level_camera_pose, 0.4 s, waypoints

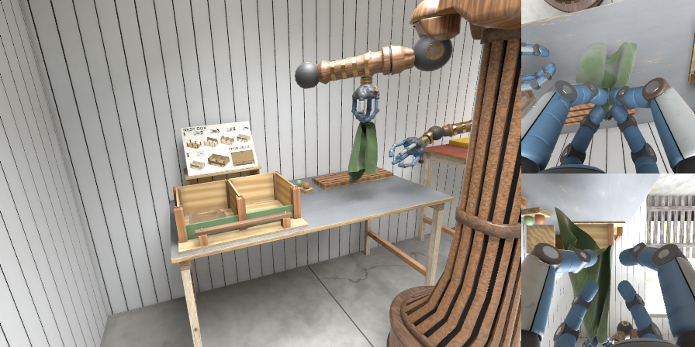R 728 452 1556, -87 42 -27, -8 -64 -76, 49, tips 0 -34 179, 35 0 179, 0 35 179, -34 0 179. L 533 215 1524, 1 100 0, -62 0 -78, 8, tips 0 14 173, 12 0 172, -1 -14 173, -13 1 173. Base. Camera 683, -2 30 96, 100 7 0
R682613639413542473492436424049t500500500i500500500m500500500r500500500 L633554631501600500438500422008t500500500i500500500m500500500r500500500 B500500500

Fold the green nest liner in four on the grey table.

R674613635413542474492436424049 L633554631501600500438500422000t500481487i472500479m501529478r529498478
